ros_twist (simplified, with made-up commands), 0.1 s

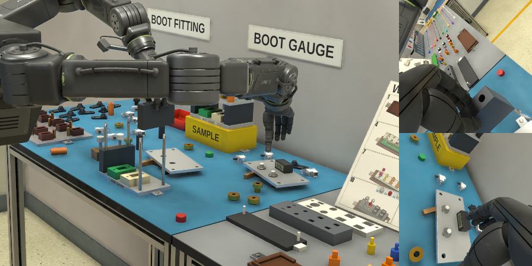R 631 -251 125, 0 1 -100, 72 69 1, 81, tips 13 -10 103, 18 89 104, 3 90 105, -11 90 102, -24 88 86. L 391 -123 214, 10 1 -99, -9 100 0, 16, tips 13 -23 104, 17 -52 106, 3 -52 105, -10 -51 103, -23 -47 92. Base. Camera -338 -1383 549, 54 80 -27, 83 -55 4

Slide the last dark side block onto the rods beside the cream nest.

right_twist: {linear: {x: 0.000, y: 0.000, z: 0.000}, angular: {x: 0.00, y: 0.00, z: 0.00}}
right_gripper: {position: 0.081}
right_thumb: {thumb_x: 0.000, thumb_y: 0.000, thumb_z: 0.000}
right_index: {index_x: 0.000, index_y: 0.000, index_z: 0.000}
right_middle: {middle_x: 0.000, middle_y: 0.000, middle_z: 0.000}
right_ring: {ring_x: 0.000, ring_y: 0.000, ring_z: 0.000}
right_little: {little_x: 0.000, little_y: 0.000, little_z: 0.000}
left_twist: {linear: {x: 0.002, y: 0.000, z: -0.010}, angular: {x: 0.00, y: 0.00, z: 0.00}}
left_gripper: {position: 0.001}
left_thumb: {thumb_x: 0.000, thumb_y: 0.000, thumb_z: 0.000}
left_index: {index_x: 0.001, index_y: 0.007, index_z: -0.014}
left_middle: {middle_x: 0.000, middle_y: 0.000, middle_z: 0.000}
left_ring: {ring_x: 0.000, ring_y: 0.000, ring_z: 0.000}
left_little: {little_x: 0.000, little_y: 0.000, little_z: 0.000}
cmd_vel: {linear: {x: 0.000, y: 0.000}, angular: {z: 0.00}}
